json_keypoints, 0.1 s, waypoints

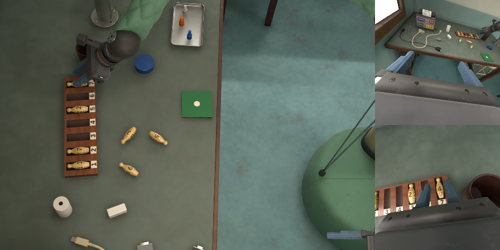R 667 -896 55, 49 -48 -72, -70 -71 0, 34. L 700 -48 207, 52 -78 -35, -83 -55 0, 110. Camera 1127 -170 1351, -37 -26 -89, -63 77 4
{"right": {"points": [607.4, -838.3, 141.7, 685.6, -877.2, 55.1, 648.1, -915.5, 55.1]}, "left": {"points": [637.9, 45.8, 249.4, 645.5, -84.0, 207.7, 754.0, -12.3, 207.3]}}

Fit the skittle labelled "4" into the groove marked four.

{"right": {"points": [608.1, -838.2, 140.4, 686.1, -877.3, 53.8, 648.6, -915.6, 53.8]}, "left": {"points": [637.9, 45.7, 249.2, 645.6, -84.0, 207.7, 754.1, -12.4, 207.3]}}
